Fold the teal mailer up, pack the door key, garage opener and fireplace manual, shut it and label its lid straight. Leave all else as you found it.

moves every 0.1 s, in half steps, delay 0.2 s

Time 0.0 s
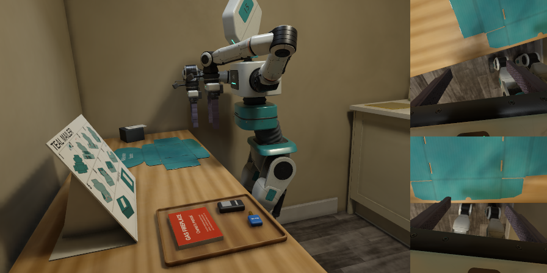C514 R482572607500600500490500599128e477511682 L505561542500600500490500599128e566484499

hold
B500500502
B500500506
B500500513
B500500520
B500500526
B500500532
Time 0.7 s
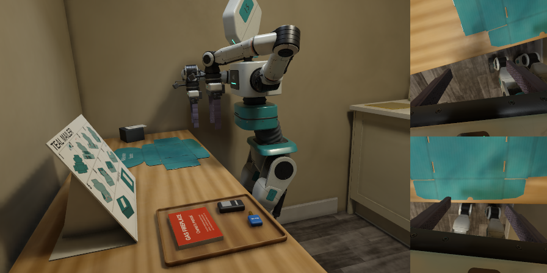C514 R483572604500600500486500599128e475511678 L508561540500600500486500599128e571484499

R500500498 B500500538
L502500498 B500500543
B500500549
B500500554
B500500559
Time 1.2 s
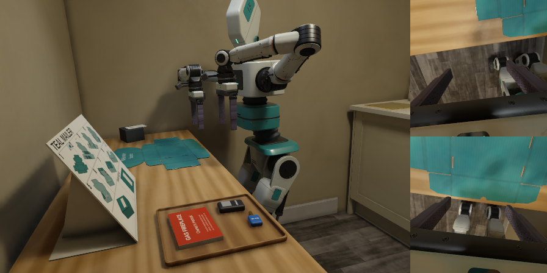C514 R488572590500600500471500596128e469511663 L523561531500600500471500596128e591485500

B500500563
B500500567
B500500571
B500500574
B500500577
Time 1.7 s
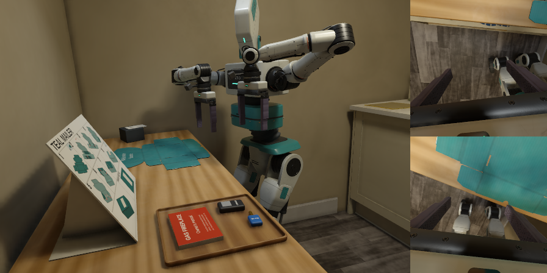C514 R502572569500600500446500584128e464511636 L552561521500600500446500584128e623485508

L502500500 B500500579
R502500500 B500500581
B500500582
B500500583
B500500583
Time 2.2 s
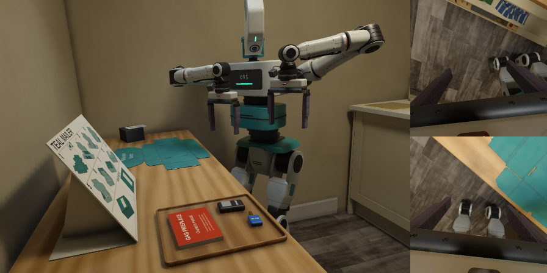C514 R524572550500600500423500563128e467511603 L587561520500600500423500563128e657485529

B500500583
B500500583
B500500582
B500500580
B500500577
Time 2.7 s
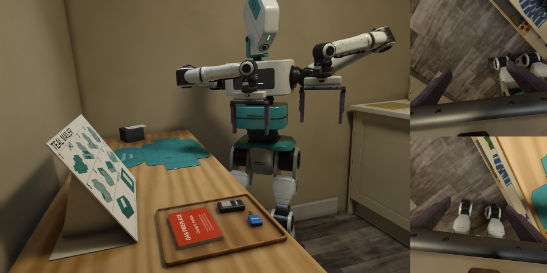C514 R552572539500600500407500536128e481511571 L620561530500600500407500536128e685485561

B500500575
B500500572
B500500568
B500500564
B500500560
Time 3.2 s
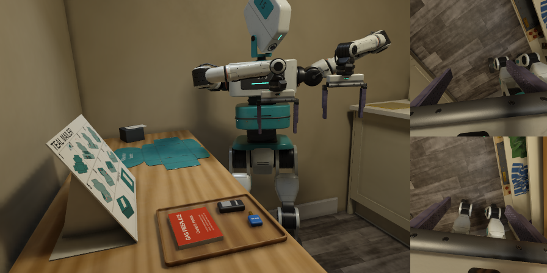C514 R577572537500600500400500509128e501511547 L646561547500600500400500509128e699485596

B500500555
B500500550
L498500498 B500500545
B500500539
R498500498 B500500533
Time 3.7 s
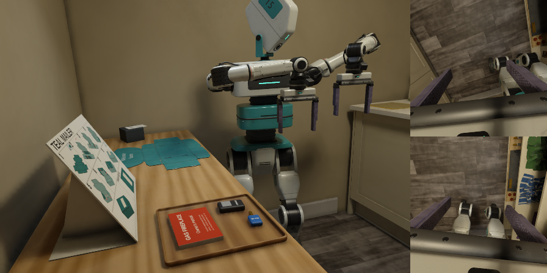C514 R594572539500600500400500490128e520511534 L659561562500600500400500490128e703485622

B500500527
B500500521
B500500515
R498500500 B500500509
hold
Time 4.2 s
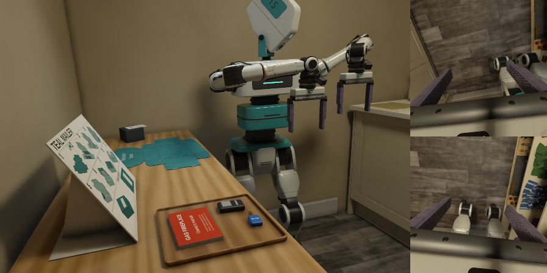C514 R603572541500600500402500481128e529511529 L666561570500600500402500481128e703485635

hold
hold
B506500501
B518500502
B532500502
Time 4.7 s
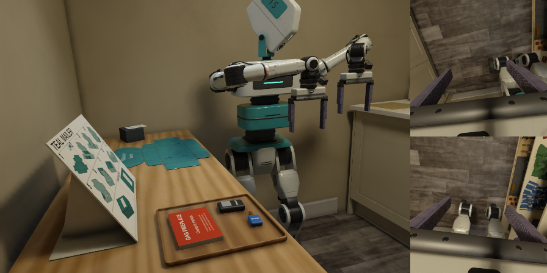C514 R603572541500600500402500480128e529511528 L666561570500600500402500480128e703484635

B544500502
B553500503
B558500504
B559500504
B556500503
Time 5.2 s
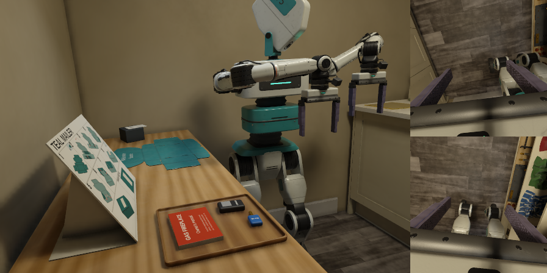C514 R610572514500600500402500479128e535511504 L672561544500600500402500479128e708485612

B550501503
B540501502
B527500502
B512500501
B502500498
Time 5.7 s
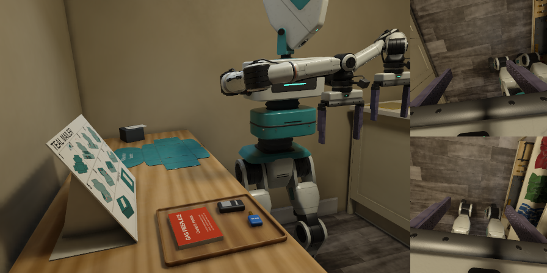C514 R616572492500600500402500478128e542511479 L678561523500600500402500478128e714484589

B499500492
B499500486
B500500479
B500500473
R498500500 B501500466
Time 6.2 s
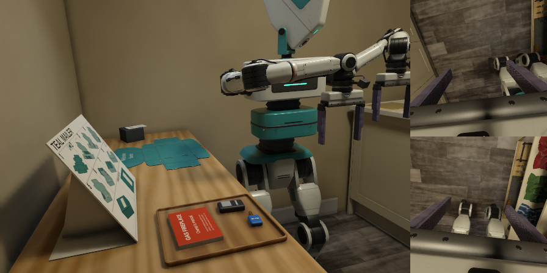C514 R612572491500600500402500482128e538511480 L675561519500600500402500482128e714484583

L498500498 B501500460
B500500455
B500500449
B500500444
B500500439
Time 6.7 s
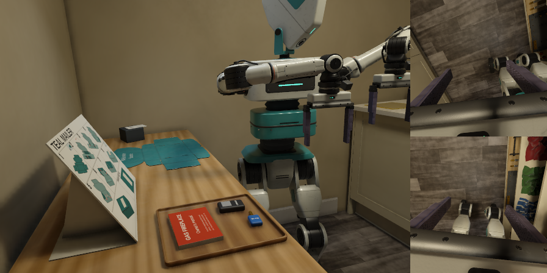C514 R597572488500600500400500498128e522511489 L664561505500600500400500498128e713484562

B500500435
B500500431
R498500500 B500500427
B500500424
B500500422
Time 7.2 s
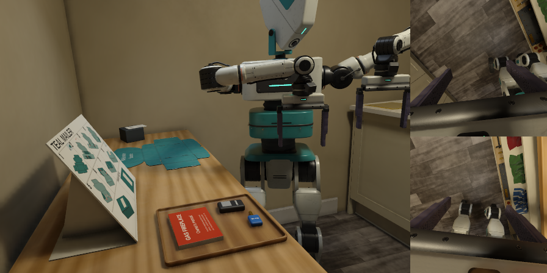C514 R573572487500600500403500523128e501511507 L643561487500600500403500523128e704484530

B500500420
B500500418
L498500500 B500500417
B500500417
B500500417
